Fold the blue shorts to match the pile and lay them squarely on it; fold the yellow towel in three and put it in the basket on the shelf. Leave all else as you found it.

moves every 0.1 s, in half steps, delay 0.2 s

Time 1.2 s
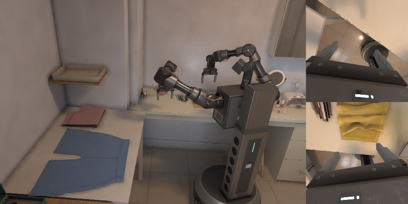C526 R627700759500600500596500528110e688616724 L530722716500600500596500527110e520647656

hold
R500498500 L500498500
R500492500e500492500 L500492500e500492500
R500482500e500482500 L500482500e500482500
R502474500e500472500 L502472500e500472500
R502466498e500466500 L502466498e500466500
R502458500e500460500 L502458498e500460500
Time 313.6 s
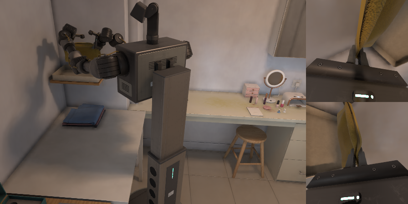C526 R391613704441555559503428570009e480634677 L348613706471566570497572431009e392617614

hold
hold
hold
hold
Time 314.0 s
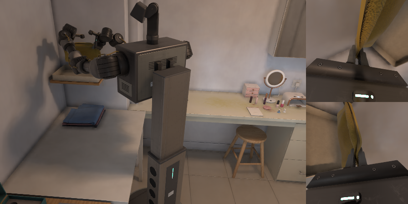C526 R391613704441555559503428569009e480634676 L349613705471566570497572431009e392617614

hold
hold
hold
hold
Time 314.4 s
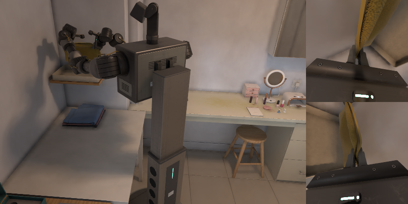C526 R391613704441555559503428570009e480634676 L348613706471566570497572431009e392617614

hold
hold
hold
hold
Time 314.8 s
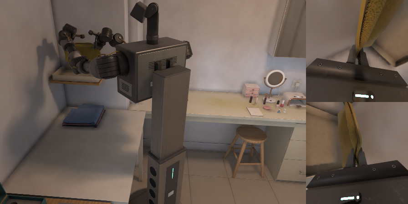C526 R391613704441555559503428570009e480634676 L348613706471566570497572431009e392617614

hold
hold
R500502504 L498504506
R498508508498502502500 L496510510498500502500
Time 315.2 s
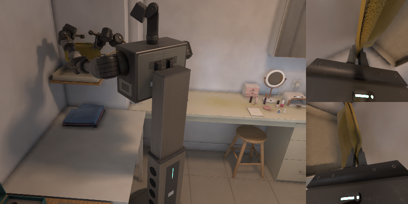C526 R391613704441555559503428570009e480634676 L349613706471566570497572431009e392617614

R495512512 L495514514
R495516516496500502500 L493516516498502502500
R495520518 L493520518496502502500
R495524518496502500500 L493522518
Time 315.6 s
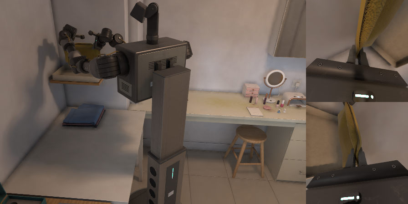C526 R390615705441555559504429570009e481634677 L348615708471566569497571430009e391616613

R495528516496502500500 L495526518496500502500
R497530514496502502500 L495532516496502500500
R497534512496502502500 L495532512496502500500
R498534510 L498532510
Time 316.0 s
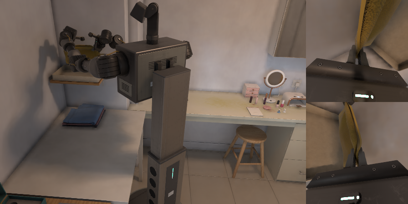C526 R389620709442557558504431572009e482635678 L346620711471568567496569428009e390613613

R500534508 L498532510498500502500
R500530506498500500500 L498532508
R500528506 L500528506498500502500
R502526504 L500526504
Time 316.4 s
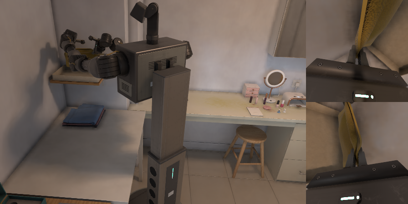C526 R389627711442558557504432573009e485637679 L346627714471569566496568427009e390614613

R502522502498502502500 L500522502
R502516500 L500518500498502500500
R500508500
hold
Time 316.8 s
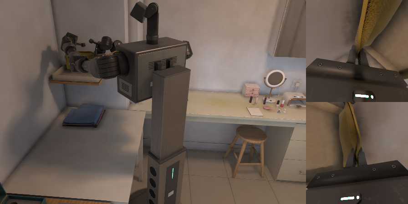C526 R388632712442558557505433574009e487639680 L346632715471570566496568427009e390615613

hold
R502498498
L502500500
hold
hold
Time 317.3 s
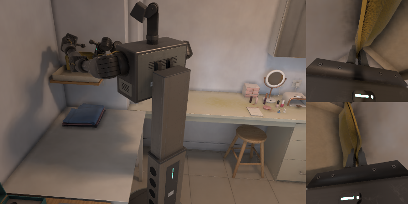C526 R388633712442558557505433574009e487639680 L346633715472570566496567426009e390615613

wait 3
R500502494498500500500 L498500494
R500504490 L498504490498500502500
R501506486 L499506484
R501506484 L499508482
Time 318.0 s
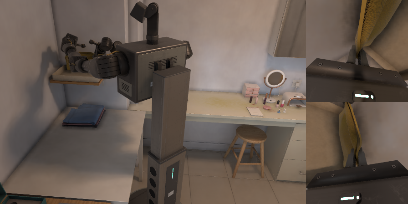C526 R388633712442559556504433575009e487640679 L345633714472570566496567426009e390616612

R501508482498500500500 L499508482498500500500
R499510480 L499510482
R499510478496500502500 L497510480496500502500
R499510478496502502500 L497514478
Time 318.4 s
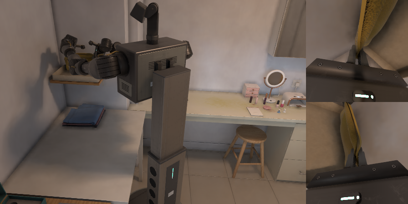C526 R388635708442559556504434575009e487641678 L345635711472571565496567426009e390620610

R499512476494502500500 L497512478496500502500
R499512476494500500500 L499514476494500500500
R499514474 L499514474494500500500
R499516474496500502500 L497514474494500502500
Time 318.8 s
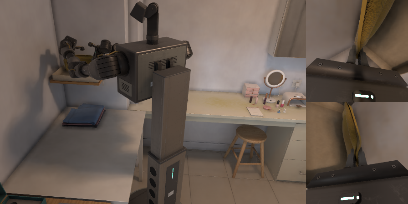C526 R388637704442561554505436577009e486643676 L345637706471572563495565424009e389624608

R499516474494502502500 L497516474492500502500
R499516474492502502500 L499516474492500502500
R499516474492500500500 L499516474492500500500
R499518472492500500500 L497518472492500500500
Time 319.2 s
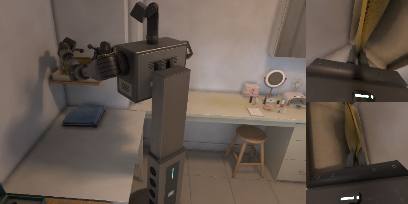C526 R387640699441562552505439579009e486645674 L344641701471574560495562421009e389628607

R499518472490500502500 L497520474490502502500
R499518472490500502500 L497520474490500502500
R499518474490500502500 L497518474490500502500
R499520476492500500500 L499520474490500502500
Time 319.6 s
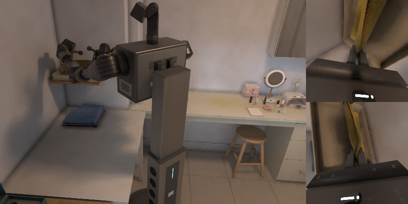C526 R387644693441565548505444582009e485648670 L344645696471577556495557418009e389630605

R499520476490500500500 L499522476490500502500
R499520476490500502500 L499520478490500502500
R499520478490500502500 L497520478488500499500
R501520480490500502500 L499520480488500499500e506508500
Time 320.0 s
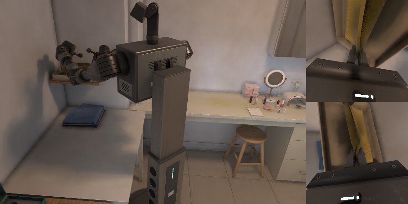C526 R386648688441568544505449586009e485651666 L344649691470581551495552415009e390633604

R501522482490500500500 L501520484490500502500
R501522484490500500500 L501522486492500502500
R501518488492502502500 L499520486492500502500
R501520488492500502500 L499520488492500500500
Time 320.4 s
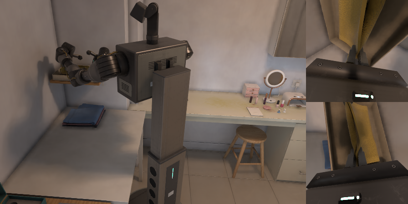C526 R386653684441570540505454589009e485653662 L344653687470584546494546412009e391635604

R500518492494500500500 L498518490492500502500
R500518492494500500500 L500518492492500502500
R500516494494500500500 L500516494
R502514494494500502500 L500514496496500500500
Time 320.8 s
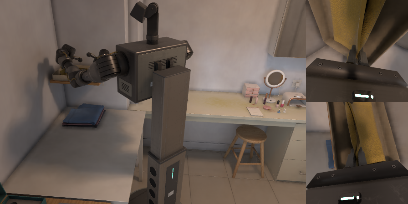C526 R386657682441572537506458591009e486655660 L343657685470586542494542409009e391636603

L500508496
hold
hold
hold
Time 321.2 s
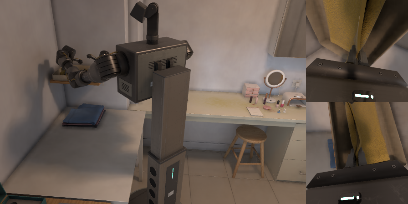C526 R386659681440572535506461592009e487656659 L343659684470587540494540409009e391636603

R500500500
R500500502498500500500 L500502502496500500500
R500502506496500500500 L500502506
R502502508 L500502508496500502500
R502504508496500500500 L500504510496500502500
R502504508496500500500 L500506510
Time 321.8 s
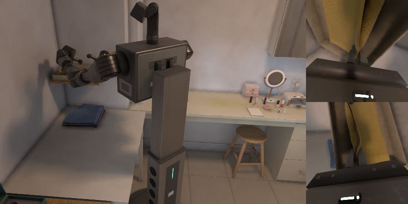C526 R386659682440573534506462592009e486656659 L343659685470587539494539408009e390635603

R500504508496500500500 L500504508496500500500
hold
R500502504 L500504502
hold
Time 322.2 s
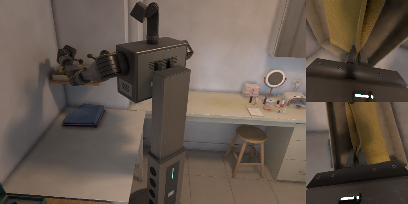C526 R386660684440573532506464593009e486656658 L343660686470588537494537407009e389632604

hold
hold
R500494498498502500516 L498498498498500500517
R500490496500500500500 L498494496
R500488494 L498490494500500500500
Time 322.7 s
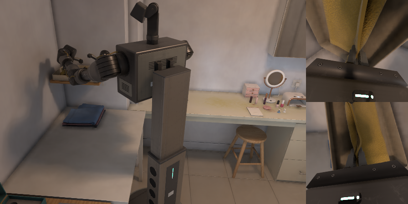C526 R386660684440573532506464593012e486656658 L343660686470588537494537407015e389632604

R500488490 L500488490
R499488486502500500500 L501488486502500500500
R499488482 L501488484
R499486482502500500500 L501486484502500498500
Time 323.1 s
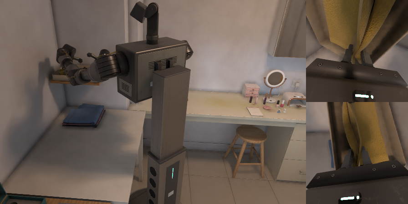C526 R386657682440573532506463593025e485656657 L343658684470588537494537407026e390633604

R499484482502500500500 L501484482502500498500
R499482482504500500500 L499482482504500500500
R501480482504500500500 L499480480504500500497
R501476482504500498500 L499476482506500500509
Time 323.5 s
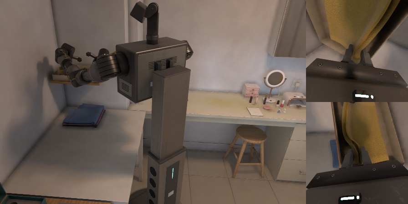C526 R386654678440573534506461592025e484655657 L343655681470587539494539408026e392635605

R499474482506500498500 L501474484506498500500
R499474484508500500500 L499474486508498500500
R501474486508500500500 L499474488512500499500
R501474486508500498500 L501474488514500499500
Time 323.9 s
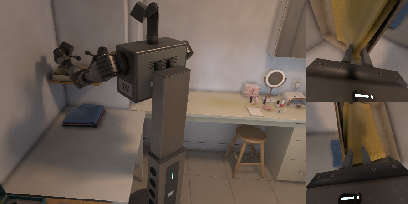C526 R385649675441571537505457590025e482653658 L343650677470585543495543410025e395637606

R501474484510500498500 L501474488512500499500
R503472486510500500500 L501472488512500499500
R503472486510500500500 L498472490514500499500e525506513
R503472488508500498500 L500472490514500501500
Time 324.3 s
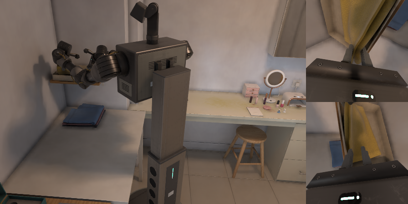C526 R386644672441569542505452587025e481650660 L342644675471581551495552415025e400637609

R503472488508500498500 L500474492512500501500
R503474488508500498500 L498474492512500501500
R504476490510500500500 L500476494512500499500
R504476494508500500500 L500476494510500498500
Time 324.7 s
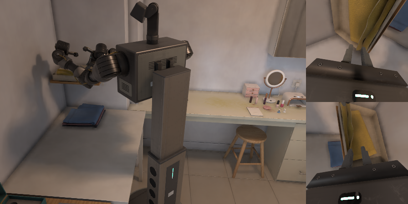C526 R386638669441567546505446584025e479647661 L342639673471576558495560420025e404638612

R504478496506500500500 L500476496510500498500e515498511
R504478496506500498500 L500478496508500500500
R502480494506500498500 L502482498508500500500
R502482494506500500500 L500482498508500500500
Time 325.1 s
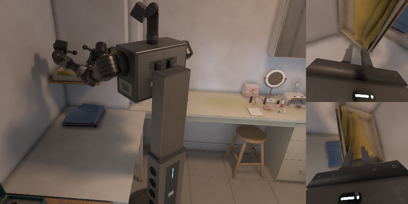C526 R387634668441564549505442581025e478644662 L342634672472572564495565424025e408637615

R502486496504500500500 L500486498508498500500
R502488500504500500500 L500488500
R502490500 L502490502504500500500
R502494500502500500500 L500492500
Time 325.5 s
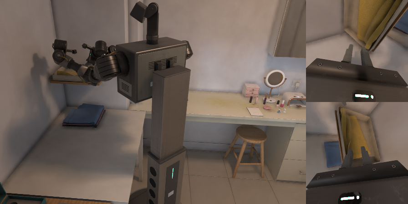C526 R387631668441563552505439579025e477642663 L342631672471569567496569428025e409636616

hold
hold
hold
R502500502500500500540 L502500502500496496540
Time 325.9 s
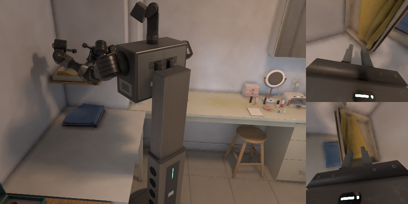C526 R387630668441562552505439579025e476642663 L342630672471568568495570429025e410635617

R504500506500500500540 L504500504500490492540
R504500508500500500540 L506500506501486488540
R503500510500500500540 L508502508501486488540
R503498510500500500540 L508500508501484486538
R503498510500500500534 L507500510501482484500
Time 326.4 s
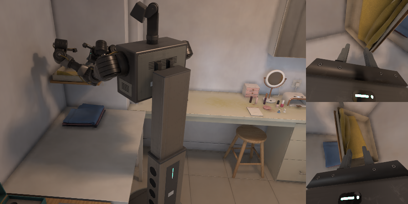C526 R388630669441562552505438579046e477642663 L343630673471569566505570429058e409636616

R503500512 L507502510501480482500
R503500512 L509504510501480482500
R503500514 L509504512501478482500
R505500514 L511502515501476480500
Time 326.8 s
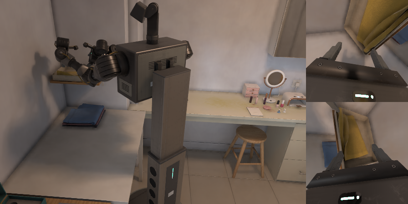C526 R389630671442562552505439579088e478643664 L344631675471572563522569431088e408637614

R505500516 L511504515501474478500
R505498516 L511504515503472476500
R505498516 L509506514503472476500
R507500516 L511508517501472476500
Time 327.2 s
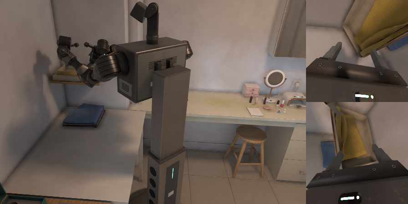C526 R389630674441562552505439579088e479643665 L347632678471576558543564437088e406637614

R507500518 L511508517501470476500
R507500518 L511508519501470474500
R507500518 L511510519501470474500
R507500518 L511510519501470474500
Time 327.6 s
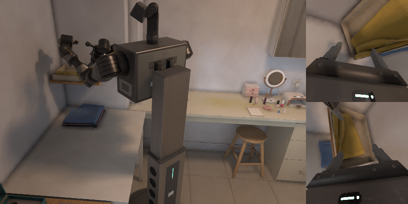C526 R391630678441562552505439579088e480644666 L349633681473580553566556449088e405636613

R507500518 L509512518503468474500
R507500518 L509512518503468474500
R507500516 L511514519501470474500
R507498516 L511512519501470474500
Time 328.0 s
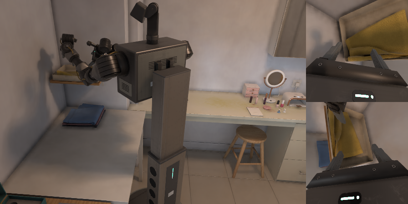C526 R392630681442562552505439579088e481645667 L351636685477584549584542467088e404634614

R507498516 L509514518501472476500
R507500516 L509514518501474478500
R507502516 L509518518501478480500
R507500516 L509522518503480484500
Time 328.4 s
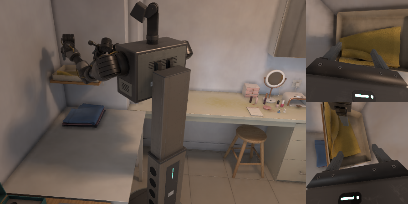C526 R393630685441562552505439579088e483646668 L352639689483588545596526486088e403631615

R507500516 L507528516503482486500
R507500514 L507532514501486488500
R507502512 L507534514501486488500
R507502512 L505536514501486488500
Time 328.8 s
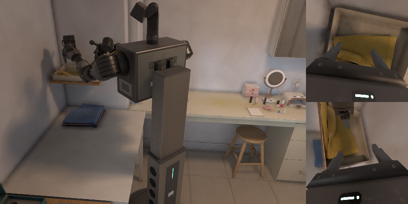C526 R395630688441562552505439579088e484647668 L354644693487589544599514500088e403631615

R507500512 L505536514501488488500
R505500510 L505532514500490490500
R504500508 L505528512500490492500
R504500508 L503528510500490492500
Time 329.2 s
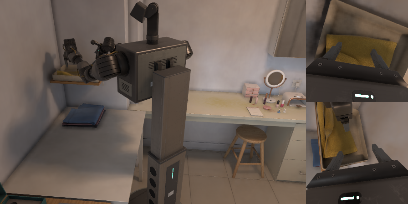C526 R396630691442562552505439579088e485648669 L355651696491590543599506509088e403631615

R506500506 L504526508500492494500
R504500506 L502520508502492494500
L502510504
hold
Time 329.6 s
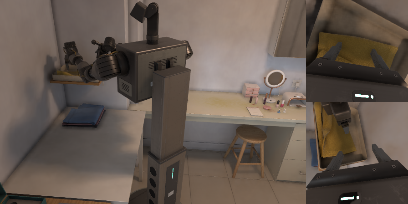C526 R397631692442562552505439579088e485648669 L356657698492590543599501515088e404632615

L500500500
hold
hold
L500502500
L502506498
